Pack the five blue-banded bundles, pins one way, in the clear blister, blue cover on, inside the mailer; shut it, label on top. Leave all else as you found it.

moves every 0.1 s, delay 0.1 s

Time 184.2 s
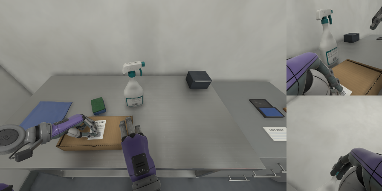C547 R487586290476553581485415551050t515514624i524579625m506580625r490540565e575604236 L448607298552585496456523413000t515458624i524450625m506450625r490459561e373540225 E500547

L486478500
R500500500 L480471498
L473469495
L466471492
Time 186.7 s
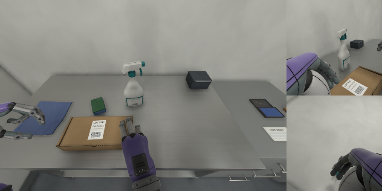C547 R487586290476553581485415551050t515514624i524579625m506580625r490540565e575604236 L415579290552585496457523413031t515476625i524431625m506430625r490460566e381552199 E500547

hold
hold
hold
hold
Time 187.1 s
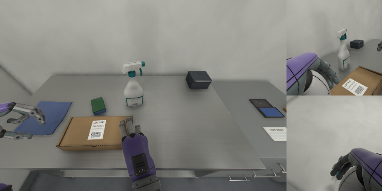C547 R487586290476553581485415551050t515514624i524579625m506580625r490540565e575604236 L415579290552585496457523413031t515476625i524431625m506430625r490460566e381552199 E500547

done
